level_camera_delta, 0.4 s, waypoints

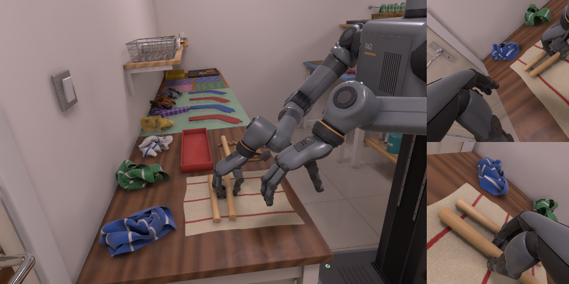R 11 505 734, 0 100 0, -100 0 -7, 17, tips 17 30 124, 25 63 124, 6 63 124, -14 62 121. L 150 364 522, 1 100 -1, 100 -1 4, 96, tips 17 13 122, 29 -106 123, 6 -107 125, -18 -107 121. Base. Camera 1325, -3 41 91, 100 8 0

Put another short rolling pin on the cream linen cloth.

R500505501500500500486t501515496i499492498m500494498r500497499 L500500500
